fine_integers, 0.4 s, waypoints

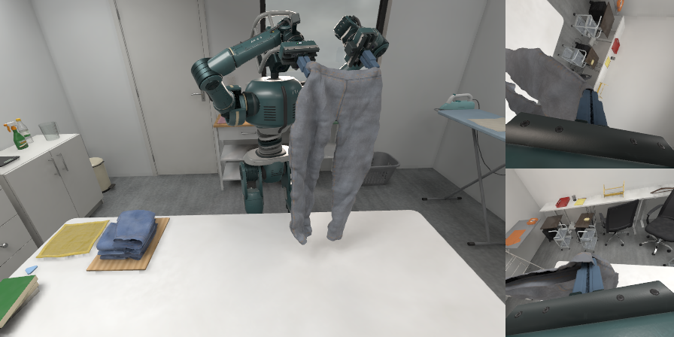R 484 -72 704, 84 -2 -53, -3 -100 -1, 2. L 490 145 706, 84 -3 -54, 54 -2 84, 2. Base. Camera 1175 -458 803, -85 25 -46, 30 95 -4
48416,-7233,70445,27468,-424,15129,215,48991,14481,70552,16380,15864,8678,192,0,0,0

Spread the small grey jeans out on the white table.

48383,-7287,70458,27441,-411,15132,135,48972,14534,70586,16363,15857,8724,0,464,611,130
